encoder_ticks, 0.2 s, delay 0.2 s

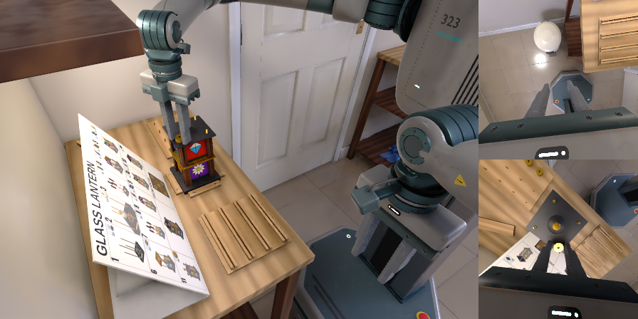R joints 94 53 -99 103 92 -85 -166, 595 -332 192, -1 0 -100, -58 82 1, 32. L joints 88 38 -94 138 85 -88 104, 407 140 178, 0 0 -100, 6 -100 0, 46. Torso joints 754. Base. Camera 719 265 630, -33 -67 -66, -90 45 -1
3122,2656,924,3222,3091,1086,162,32,3049,2480,979,3614,3015,1048,3226,46,754,0,0,2048

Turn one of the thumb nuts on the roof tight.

3123,2657,921,3222,3092,1089,287,14,3048,2479,978,3614,3013,1048,3226,46,756,0,0,2048
